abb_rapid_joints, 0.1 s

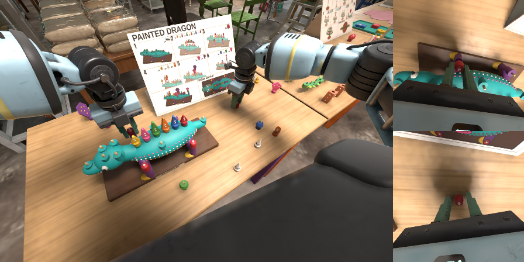R joints 119 50 -103 76 92 -76 1, 589 -383 20, 0 0 -100, 43 -90 0, 36. L joints 136 14 -113 86 -73 72 73, 538 47 99, 0 -1 -100, 12 -99 1, 20. Torso joints 363. Base. Camera 198 -29 476, 56 -24 -80, -39 -92 0
T_ROB_R: MoveAbsJ [118.7,49.9,-103.1,76.5,92.3,-76.2,1.1], vmax, fine, tool0;
T_ROB_R: g_MoveTo 35.6;
T_ROB_L: MoveAbsJ [135.6,14.3,-112.9,86.4,-73.2,72.3,73.5], vmax, fine, tool0;
T_ROB_L: g_MoveTo 19.9;
Set_torso [363.2];
Set_base [0.0,0.0,0.0];

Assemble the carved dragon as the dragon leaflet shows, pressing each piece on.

T_ROB_R: MoveAbsJ [118.3,49.3,-103.2,75.7,92.0,-76.2,1.0], vmax, fine, tool0;
T_ROB_R: g_MoveTo 0.0;
T_ROB_L: MoveAbsJ [134.6,14.1,-113.4,86.2,-74.0,71.4,73.6], vmax, fine, tool0;
T_ROB_L: g_MoveTo 0.1;
Set_base [-0.1,-0.2,0.0];
